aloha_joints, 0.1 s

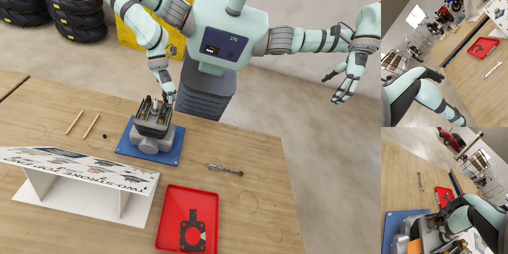R joints 124 84 -112 129 -106 42 -157, 454 -168 227, 1 1 -100, 76 64 1, 8, tips 13 27 105, 21 47 106, 6 48 106. L joints 137 112 -90 127 -111 100 -167, 391 329 397, 0 0 -100, -100 0 0, 81, tips 13 10 103, 18 -89 104, 3 -90 105. Torso joints 211. Base. Camera 871 -115 665, -60 8 -79, -14 97 20
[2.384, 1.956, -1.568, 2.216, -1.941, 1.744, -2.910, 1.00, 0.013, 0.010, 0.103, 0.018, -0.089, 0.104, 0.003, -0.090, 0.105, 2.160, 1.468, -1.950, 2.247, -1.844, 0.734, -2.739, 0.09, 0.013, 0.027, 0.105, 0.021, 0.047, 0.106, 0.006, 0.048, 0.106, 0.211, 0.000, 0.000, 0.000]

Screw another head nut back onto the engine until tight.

[2.384, 1.956, -1.568, 2.216, -1.941, 1.744, -2.911, 1.00, 0.013, 0.010, 0.103, 0.018, -0.089, 0.104, 0.003, -0.090, 0.105, 2.180, 1.435, -1.944, 2.318, -2.145, 0.904, -2.312, 0.00, 0.013, 0.039, 0.102, 0.020, 0.041, 0.104, 0.005, 0.044, 0.104, 0.211, 0.000, 0.000, 0.000]
